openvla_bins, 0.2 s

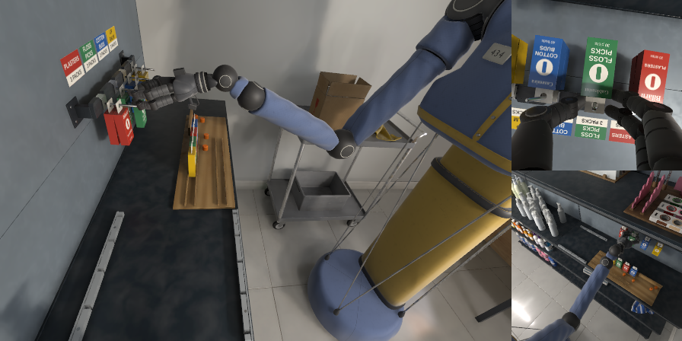R -351 -232 718, -99 17 -2, 13 69 -71, 36, tips 0 -30 176, 15 31 178, -15 26 177. Base. Camera 583, 14 -77 -63

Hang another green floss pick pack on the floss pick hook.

117 128 126 128 128 128 35 128 128 128 128 128 128 128 128 128 128 128 128
